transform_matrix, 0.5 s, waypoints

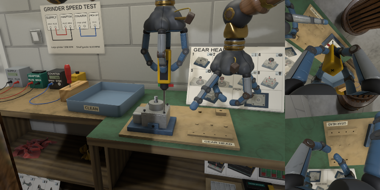R 582 -317 984, 0 0 -100, 64 77 0, 19, tips 0 -19 163, 146 0 157, 0 19 163, -146 0 157. L 505 -118 1117, 0 0 -100, -98 -18 0, 35, tips 0 27 178, 26 -1 178, -2 -28 178, -28 2 178. Base. Camera -123 -333 1251, 85 41 -33, 42 -91 -4
right matrix: -0.768 0.640 -0.001 0.582 0.640 0.768 0.001 -0.317 0.002 0.000 -1.000 0.984; gripper: 0.019; thumb: 0.000 -0.019 0.163; index: 0.146 0.000 0.157; middle: 0.000 0.019 0.163; ring: -0.146 0.000 0.157
left matrix: 0.181 -0.983 0.003 0.505 -0.983 -0.181 0.005 -0.118 -0.004 -0.004 -1.000 1.117; gripper: 0.035; thumb: 0.000 0.027 0.178; index: 0.026 -0.001 0.178; middle: -0.002 -0.028 0.178; ring: -0.028 0.002 0.178
base: 0.000 0.000 0.000

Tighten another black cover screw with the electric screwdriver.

right matrix: -0.768 0.640 -0.001 0.582 0.640 0.768 0.000 -0.318 0.001 -0.001 -1.000 0.984
left matrix: 0.305 -0.952 0.001 0.506 -0.952 -0.305 0.000 -0.118 0.000 -0.001 -1.000 1.120; gripper: 0.021; thumb: -0.002 0.008 0.168; index: -0.002 0.004 0.161; middle: 0.004 -0.001 0.163; ring: 0.002 -0.004 0.161
